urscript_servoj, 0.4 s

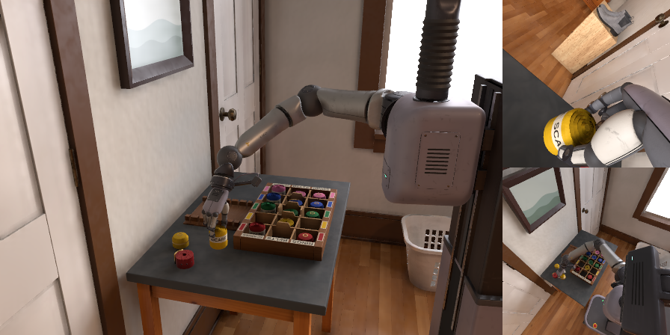R joints 91 43 63 86 125 35 128, 527 -85 105, 1 0 -100, 31 95 0, 28, tips 13 11 104, 12 66 105, 5 37 56, -8 34 51. Torso joints 765. Base. Camera 281 902 679, 14 -92 -36, -99 -15 -2
servoj([1.5947, 0.7560, 1.0937, 1.4948, 2.1818, 0.6110, 2.2254])
rq_move(168)
set_thumb([0.013, 0.011, 0.104])
set_index([0.012, 0.066, 0.105])
set_middle([0.005, 0.037, 0.056])
set_ring([-0.008, 0.034, 0.051])
set_torso([0.765])
set_base([0.000, 0.000, 0.0000])

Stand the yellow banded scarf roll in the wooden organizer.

servoj([1.8072, 1.1285, 0.8834, 1.8232, 1.8773, 0.4810, 2.6380])
rq_move(214)
set_thumb([0.013, 0.019, 0.104])
set_index([0.013, 0.058, 0.105])
set_middle([0.005, 0.038, 0.054])
set_ring([-0.008, 0.035, 0.048])
set_torso([0.766])
set_base([0.000, 0.000, 0.0001])
